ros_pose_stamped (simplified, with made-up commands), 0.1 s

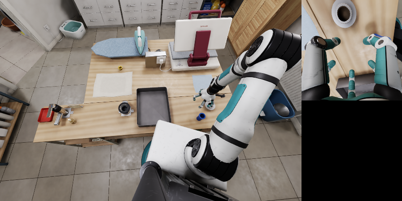R 501 -72 128, 0 0 -100, -67 74 0, 101, tips 0 -58 146, 55 -18 146, 34 47 146, -34 48 146, -55 -18 146. Base. Head 17 65. Camera 1 204 1008, 40 12 -91, 29 -96 0
pose: {position: {x: 0.5008, y: -0.0724, z: 0.1280}, orientation: {x: 0.357, y: -0.934, z: -0.002, w: 0.000}}
gripper: {position: 0.1006}
thumb: {thumb_x: 0.0000, thumb_y: -0.0580, thumb_z: 0.1465}
index: {index_x: 0.0553, index_y: -0.0183, index_z: 0.1465}
middle: {middle_x: 0.0343, middle_y: 0.0473, middle_z: 0.1463}
ring: {ring_x: -0.0341, ring_y: 0.0476, ring_z: 0.1465}
little: {little_x: -0.0555, little_y: -0.0176, little_z: 0.1463}
base: {forward: 0.0000, left: 0.0000, turn_left: 0.000}
head: {pan: 0.290, tilt: 1.141}

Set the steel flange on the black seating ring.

pose: {position: {x: 0.5199, y: -0.1220, z: 0.1272}, orientation: {x: 0.390, y: -0.921, z: -0.003, w: 0.001}}
thumb: {thumb_x: 0.0000, thumb_y: -0.0586, thumb_z: 0.1465}
index: {index_x: 0.0557, index_y: -0.0186, index_z: 0.1465}
middle: {middle_x: 0.0347, middle_y: 0.0480, middle_z: 0.1463}
ring: {ring_x: -0.0347, ring_y: 0.0480, ring_z: 0.1464}
little: {little_x: -0.0557, little_y: -0.0176, little_z: 0.1463}
